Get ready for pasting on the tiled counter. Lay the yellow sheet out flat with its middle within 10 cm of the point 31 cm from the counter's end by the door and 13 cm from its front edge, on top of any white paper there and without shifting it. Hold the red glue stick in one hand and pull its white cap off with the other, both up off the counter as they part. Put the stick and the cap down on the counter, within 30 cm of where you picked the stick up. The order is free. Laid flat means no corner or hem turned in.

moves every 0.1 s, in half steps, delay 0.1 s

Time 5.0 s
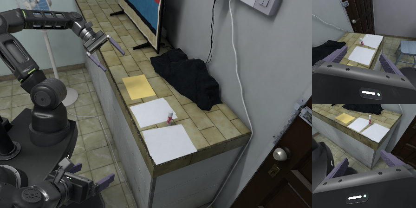C543 R459666340536563569592487464110e361581295 L459649474573548452433540437110e351601447

hold
L499516507506498503500
L500544518517498508500
L499568528525496511500
L498580536529494515500
L496584540532494515500
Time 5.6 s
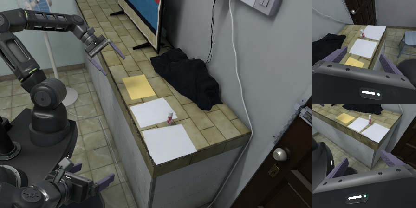C543 R458666340536563569592487464110e360581295 L459662480570561463431544442110e354598447

L499586540533496517500
L501586538533494517500e526484504
L501586538533494517500
L502584537532494515500
L505584537533494517500
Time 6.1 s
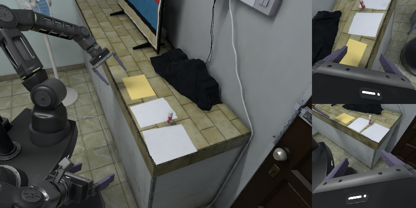C543 R458666340536563569592487464110e360581295 L459686491561578487427549453110e362593449

L509584535535494515500
L512584535535494515500
L513578530532494515500
L517572526528494514500
L518558519520496510500
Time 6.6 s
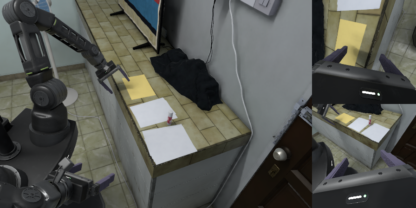C543 R459666340536563569592487464110e360581295 L462709500549586514421550465110e383588456

L515542513512498505500
L510526507506498503500
hold
hold
L499498499
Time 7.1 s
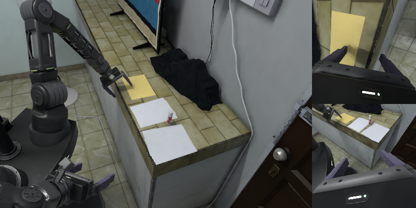C543 R459666340536563569592487464110e360581295 L464715502546586520420550467110e391589460

hold
hold
L500498497
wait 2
L501502499
L504510501
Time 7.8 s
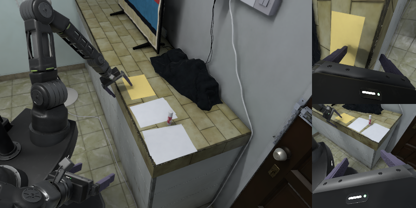C543 R459666340536563569592487464110e360581295 L464715502546587519420550467110e391589460

L507518504
L507520504
L507516504
L504512501
L497510497
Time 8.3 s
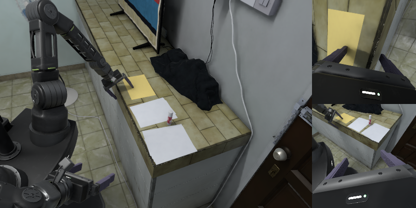C543 R459666340536563569592487464110e360581295 L467720503547586520420551467110e393592464

L480506490
L462506482
L449506479
L443506476
L443506473
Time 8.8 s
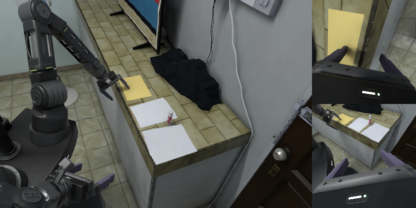C543 R459666340535563569592487464110e361581295 L459720500548585521421552467110e387592463

L448506474
L455506478
L465506485
L480506490
L490506493
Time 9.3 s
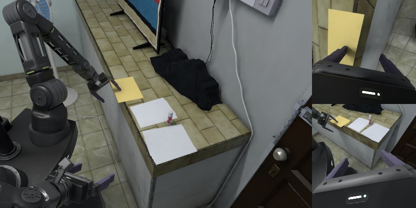C543 R458666340536563569592487464110e361581295 L448720495548585521421552467110e376592458

hold
hold
L516486503501500496460
L536468511505500486460
L546456517509500478460
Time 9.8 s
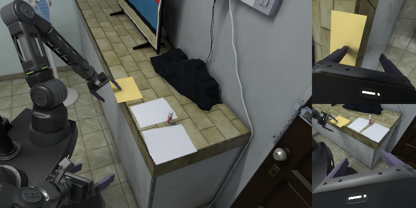C543 R459666340536563569592487464110e361582295 L450718496551583522423555468110e374592457

L546454520510500477500
L539458516509500478500
L530468511508500483460
L516482506504500490460
L504494501501500496460
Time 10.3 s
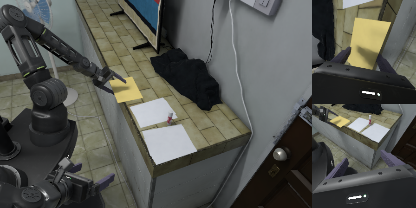C543 R459665340536563569592487464110e360581295 L461708500565571527434570472081e364598458

L501498499500500500460
R500500497 L501500499500500500460
L500500500500500500460
L499500499500500500460
L499498499500500500460
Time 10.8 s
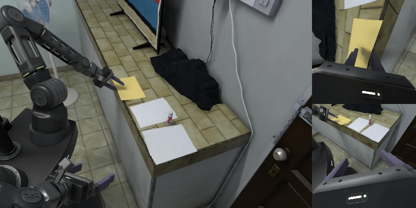C543 R459666340536563569592487464110e360581295 L461708500565571527435571472032e363599458

hold
hold
hold
hold
hold
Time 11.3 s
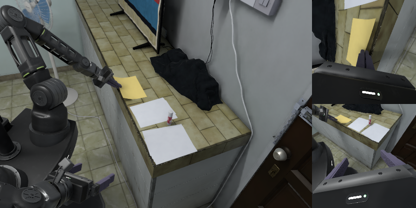C543 R459666340536563569592487464110e360581295 L461708500565571527435571472001e362599458

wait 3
L511472502
L523442507
L530420511
L536406514
L543402509
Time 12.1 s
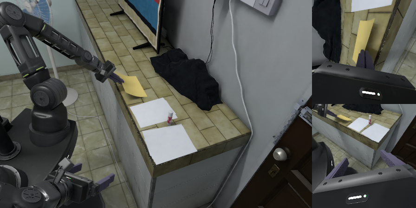C543 R459666340536563569592487464110e360581295 L465697502565571527435570472001e366592452

L554406503
L569424492499502501500
L582442477497502506500e571468478
L592466464496500510500e585470483
L595484457496500513500e593478489
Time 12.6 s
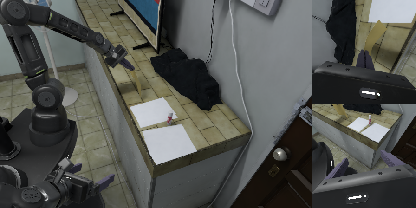C543 R458666340536563569592487464110e360581295 L481675501563573526432568472001e380582441

L597494452495502512500
L596496450495502512500
L595494451495500512500
L594496450495500512500
L590502444495500512500
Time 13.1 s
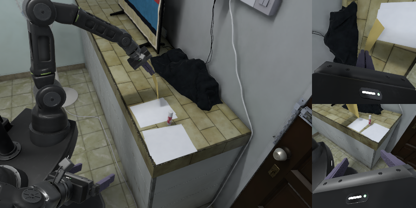C543 R459666340536563569592487464110e360581295 L508673489553582522424557469001e404579441

L579514442495500512500
L536538439
L487560440
L445560448
L421556459500500500500
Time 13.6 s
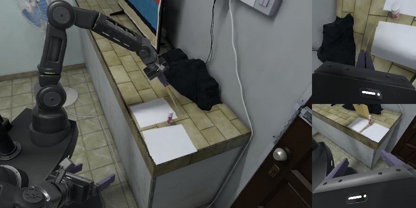C543 R459666340535563569592487464110e361581295 L521683472546586520420550467001e415582445

R497498500 L422562467
L432570474
L448572480
L464566486
L475554489
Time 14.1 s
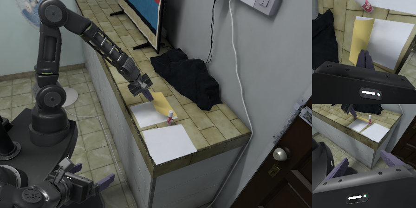C543 R459666340535563569592487464110e361581295 L504699465546586520420550467001e412581444

L484538494499500501512
L491520498
hold
L497500500
hold
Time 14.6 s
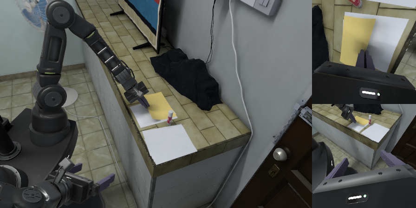C543 R459666340536563569592487464110e361581295 L501708463546587519420550467012e416583446

hold
hold
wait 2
R511500521500504500460 L484482488496498499500
R523498540500506503460 L468462479492496500540
R524498545500506503460 L475458480487494502500
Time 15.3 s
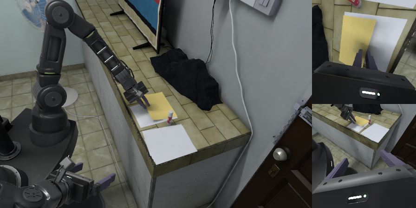C543 R460666342536563568592488463110e361581295 L499707462546587518420549466013e414582445

R525498544500506503500 L495462482485494502500
R525498544500506503500 L505466483483494504500
R525498544500508503460 L506466484482494502500
R533496559500510503460 L515458481476490503500
R542496576500512503466 L527446476471488506500
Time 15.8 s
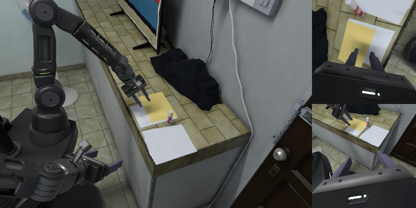C543 R468665356538565565590491456078e371580296 L497695457543590507422541453048e404580442

R548498584500514503500 L538448470466488507500
R550498585499514504500 L546458466465488506500
R550496585499512504500 L555468463466486505500
R549496587502512504500 L559478461466486505500
R550496585502514504500 L559488461469486504500
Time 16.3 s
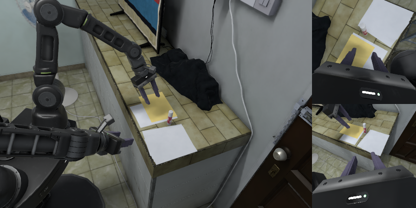C543 R480665377542568560585494447048e385579302 L508684450539591486427521435053e410581444

R548496584500514503500 L557494463470488503500
R547496582500514503500 L548496468476490503500
R545496578499514504500 L537498477483494501500
R539496567500512503500 L519498485492498500500
R533496556500510503500
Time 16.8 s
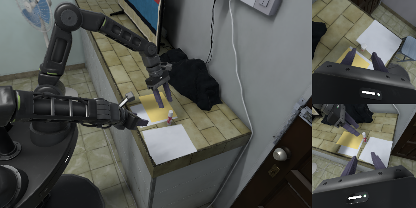C543 R494665401546570555578499437048e399580321 L523683441538587468433501426053e424585446

R525496544500508503500 L498496496
R517496534500506500500
R511498518
hold
hold
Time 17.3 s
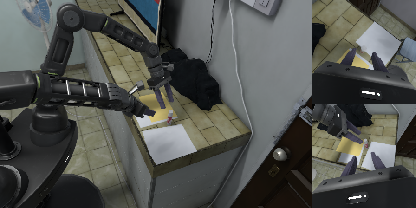C543 R500665412548571552573500432048e403583334 L524683441538587467433500425053e425585446

hold
hold
L497498500
R496496499
L494496500
hold
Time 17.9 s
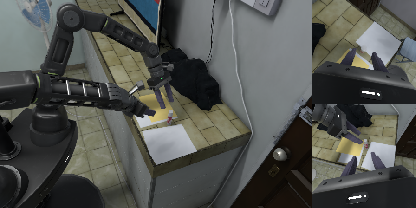C543 R500664412548571552573500432048e403583334 L524683441538587467433500425053e425585446

R497498497
hold
hold
L508518491500498500500
L518536483
L519542482
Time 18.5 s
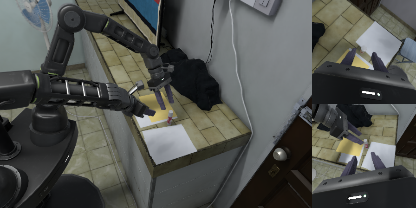C543 R500664412548571552573500432048e402582334 L525686440538587467434500425053e426586446

L515538484500498500479
L512530487
L508520488
L503510494
hold
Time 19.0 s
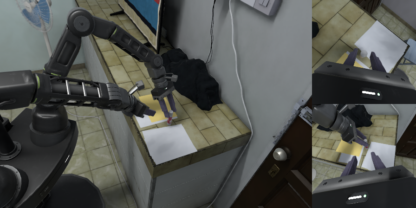C543 R500664412548571552573500432048e402582334 L529695436538587467435500424039e433589447

hold
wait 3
L499498499500500500467
hold
hold
hold
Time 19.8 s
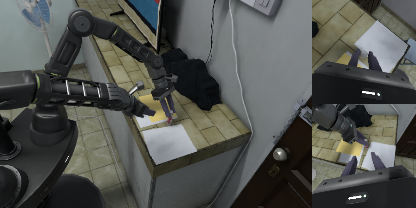C543 R500664412548571552573500432048e402582334 L529695436538587467435500424022e434589447

hold
hold
R505508507503500497500 L496482499500502500500
R518528522507502495500 L494458497
R532546537511504491500 L490446499500502500500
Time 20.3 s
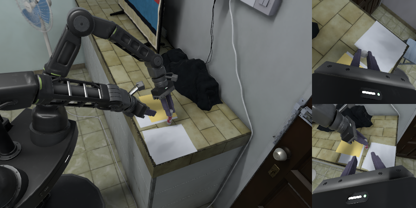C543 R501666414549569553573500432048e403583334 L529692436537587467434500425021e433589447

R542558549513506485500 L483444498500504500500
R544560550513506485500 L476454494500504500500
R539554543515506486500 L471470493500504500500
R532542537514506488500 L476484494
R526532528509504490500 L487492496
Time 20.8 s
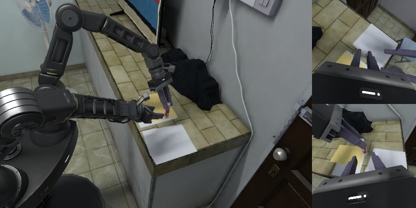C543 R513682426559557557570500428048e422595335 L524681436537587466432500427021e424585445

R515520519505502494500
R505508507
R497500500
hold
hold
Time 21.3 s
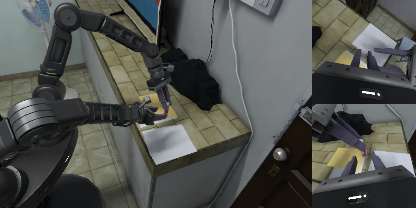C543 R516686430562553558568500427048e429602335 L523681435536587466432500427021e423584445

R511510512
R525520526501500499500
R530524530
R525520526501500499482
R519516520
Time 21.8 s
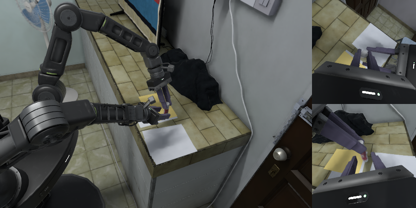C543 R521690435562553558568500427048e433607340 L523681435537587466432500427021e423584445

R515512513
hold
R500500500
hold
hold
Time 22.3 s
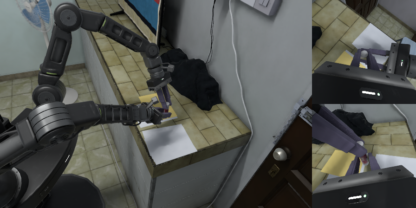C543 R524693438562552558568500427030e435612343 L523681435537587466432500427021e423584445

hold
hold
R497496497499500499470
hold
R497498500
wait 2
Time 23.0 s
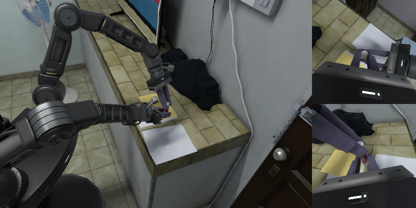C543 R524693438562553558568500427022e434612344 L523681435536587466432500427021e423584445

hold
hold
L499492499
L499488499
L497484497
L497480497
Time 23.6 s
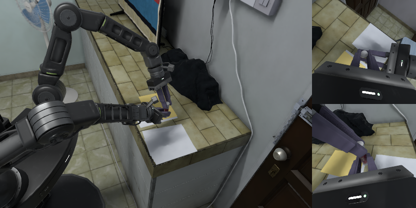C543 R524692438562552558568500427020e434612344 L523680435536587466432500427021e423584445

L497476497
L497470497
L497464497
L497458497
L497454497
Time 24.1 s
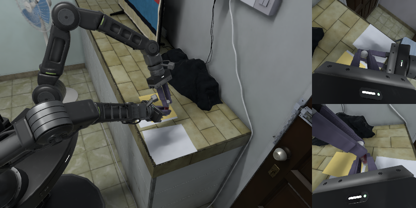C543 R524690438563551559568500427020e434611343 L523677435537587467432501427021e421584445

L497474500
L497488500
hold
hold
hold
hold
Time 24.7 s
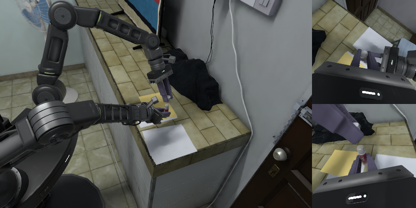C543 R524693438562553558568500427020e434612344 L523670435537587466432500427021e419583445

L497498497
L498498496
hold
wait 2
R484504494 L516518506
R472512489 L533542514
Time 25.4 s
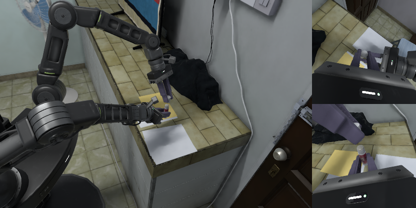C543 R524693438562553558568500427020e434612344 L524671435537587466432500427021e419583445

R468522488 L540568515
R468528490 L539586513
R474530493501502501500e507510495 L526594510
R483532492e509514502 L516594506
R487528496 L506584503
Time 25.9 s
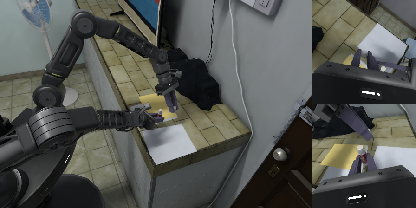C543 R517700435562553558568500426020e436613340 L533693439536587466432499427021e435591447

R493524499 L500570500
R496518499 L499552499
R497512497 L499540499
R497508497 L496526499
R499506499 L496514499
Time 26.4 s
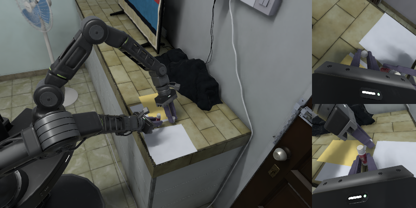C543 R515706435562553558568500426020e439617339 L534710440537587466432500427021e444598449

R499502499
L499500499
hold
hold
R499500499500500500522 L499500499500500500521
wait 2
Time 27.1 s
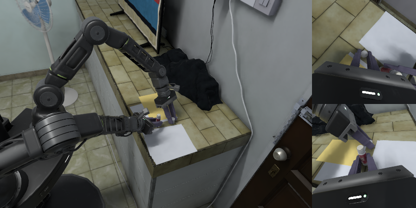C543 R516707435562552558568500426020e439617339 L534711439536587466432500427021e445598450

hold
hold
hold
R496496499
hold
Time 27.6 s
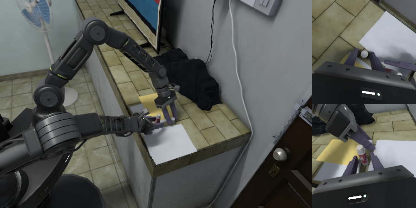C543 R516707435562553558568500426042e439617339 L534711439536587466432500427042e445598450

R488486489 L492484503
R472466475 L481458512
R457444464496498502500 L471434514500492500500
R450432457490494508500 L467420516500480500500
R453430460488490513500 L467422513500474500500
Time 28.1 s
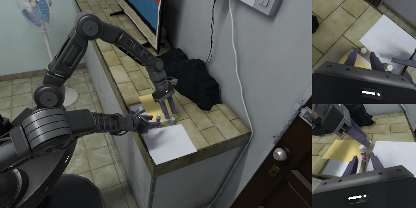C543 R509699429561555557569500427042e435609335 L530701442538587468435500424042e439594449

R461434468487490515500 L469430507500474500500
R472442477488492513500 L475442504500478500500
R476450484491494510500 L480454504500482500500
R484466488 L487470502500490500500
L493486499501496501500
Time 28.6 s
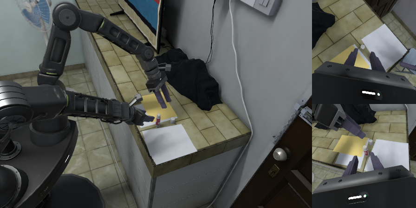C543 R500683422550566555574500432042e415590335 L523684444545586476453500412042e421584446

R497498497499500501500
L500498497500500500500
L499498499
hold
hold
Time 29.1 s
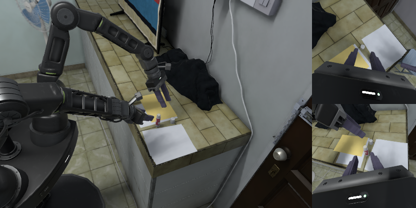C543 R500682422550567555574500433042e415589336 L523684444544587477454500411042e420584445

hold
hold
R499498499
hold
hold
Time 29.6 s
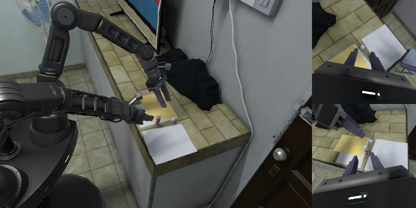C543 R500682422550567555574500432042e415590336 L523684444544587477453500411042e420584445

done
